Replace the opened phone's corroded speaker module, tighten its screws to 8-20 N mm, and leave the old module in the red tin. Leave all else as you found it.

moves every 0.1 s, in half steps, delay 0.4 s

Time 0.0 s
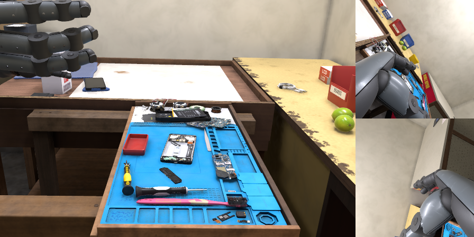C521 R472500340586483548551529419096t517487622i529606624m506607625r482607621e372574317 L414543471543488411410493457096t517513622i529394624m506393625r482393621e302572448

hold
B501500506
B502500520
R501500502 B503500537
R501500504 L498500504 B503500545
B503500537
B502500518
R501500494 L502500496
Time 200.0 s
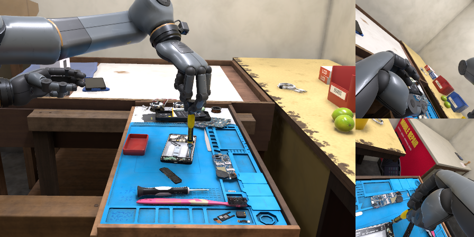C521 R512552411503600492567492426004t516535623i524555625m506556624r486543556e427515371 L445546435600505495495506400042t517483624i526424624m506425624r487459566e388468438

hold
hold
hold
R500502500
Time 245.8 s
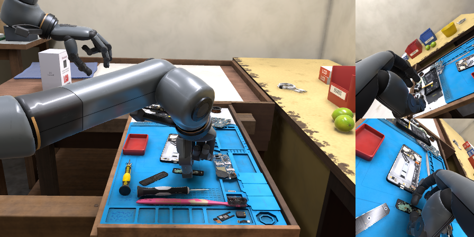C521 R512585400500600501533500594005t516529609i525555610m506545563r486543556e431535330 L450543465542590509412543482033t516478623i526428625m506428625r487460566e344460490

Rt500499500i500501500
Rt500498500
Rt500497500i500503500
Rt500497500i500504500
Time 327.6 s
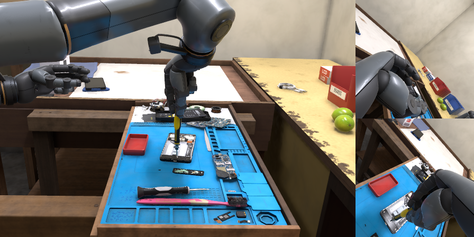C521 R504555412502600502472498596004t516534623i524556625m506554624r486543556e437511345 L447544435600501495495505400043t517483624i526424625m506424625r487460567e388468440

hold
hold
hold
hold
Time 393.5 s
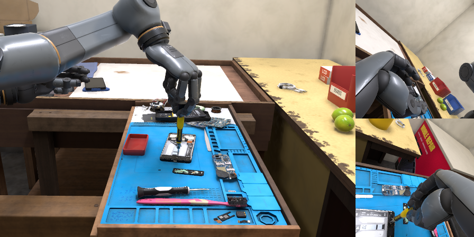C521 R506555412499600498573499432003t516536623i524557624m506554624r486543556e431520360 L447544435600501495495505400043t517483624i526424625m506424625r487460567e388468440

hold
R500502497500500500500
hold
R501496502
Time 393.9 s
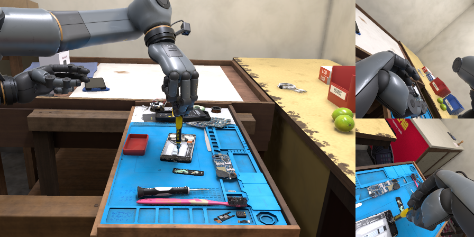C521 R505554412499600498551499414003t516536623i524557624m506554624r486543556e427512372 L447544435600501495495505400043t517483624i526424625m506424625r487460567e388468440

R501492502500496500500
R500492500500476500500e519526457
R499496498500454500500t501511497i500493498m500494497e528552429
R500496497500444500500e519558424
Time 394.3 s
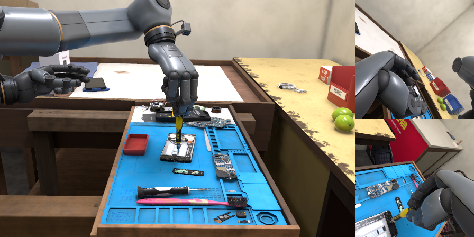C521 R505554412499600498551499414003t516536623i524557624m506554624r486543556e427511372 L447544435600501495495505400043t517483624i526424625m506424625r487460567e388468440

R500496497500436500500
R502498499500416500500
R500500500500398500500
R497500500500390500500e505534397
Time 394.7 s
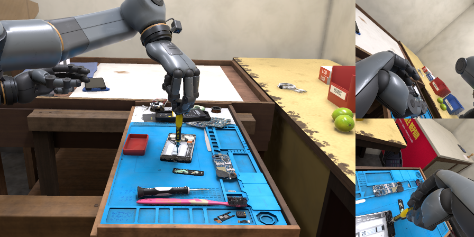C521 R505553412499600497573499432004t516535623i524557625m506554624r486543556e431520360 L447544435600501495495505400043t517483624i526424625m506424625r487460567e388468440

R497500500500388500500
R498500501501388502500
R498498504501388502500
R498498504501390502500
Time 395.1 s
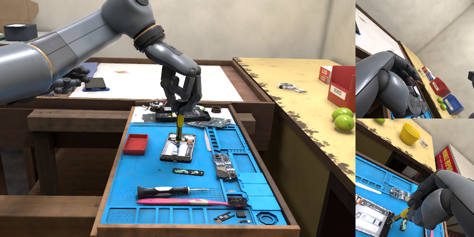C521 R505553412501600497600498495004t516535623i524557625m506554624r486543556e434528339 L447544435600501495495505400043t517483624i526424625m506424625r487460567e388468440

R498498504501390502500
R498498504501392502500
R498498504502396503500
R497498505502410503500
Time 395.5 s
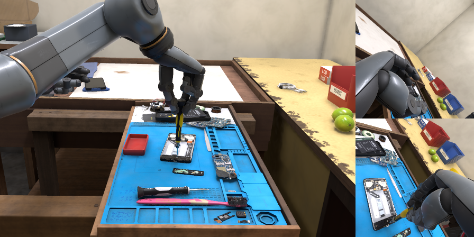C521 R505553412503600498571499570004t516535623i524557625m506554624r486543556e434527326 L447544435600501495495505400043t517483624i526424625m506424625r487460567e388468440

R497498505501422502500
R495498504502432499500
R495498504502456499500
R497498500
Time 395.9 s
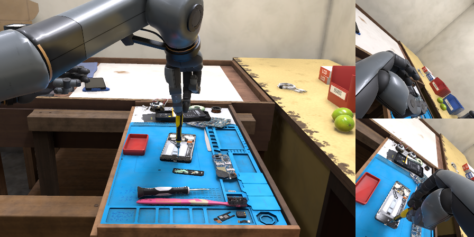C521 R505553412502600501505499600004t516535623i524557625m506554624r486543556e437519334 L447544435600501495495505400043t517483624i526424625m506424625r487460567e388468440

hold
hold
R499502498
R497504502
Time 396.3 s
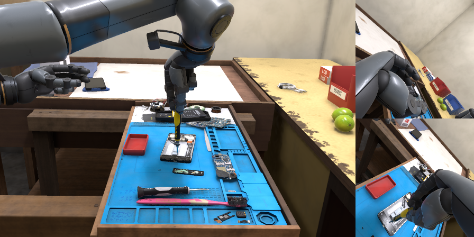C521 R504553413502600503472498596004t516535623i524557625m506554624r486543556e437512346 L447544435600501495495505400043t517483624i526424625m506424625r487460567e388468440

R498504501
hold
hold
hold
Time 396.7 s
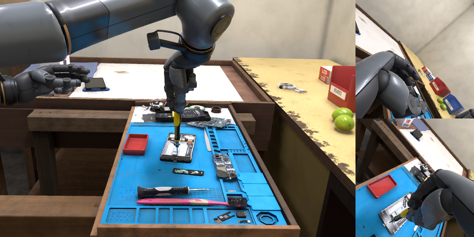C521 R504553413502600502472498596004t516535623i524557625m506554624r486543556e437512346 L447544435600501495495505400043t517483624i526424625m506424625r487460567e388468440

hold
R499498498
hold
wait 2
R500502500
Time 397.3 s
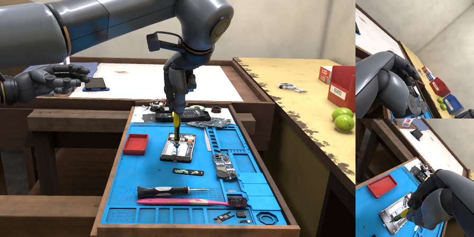C521 R504554413502600502472498596004t516535623i524557625m506554624r486543556e437513345 L447544435600501495495505400043t517483624i526424625m506424625r487460567e388468440

R500504500
R498506501
R498506501
Rt502509497i500494498m500495498
Rt502510497i500493498
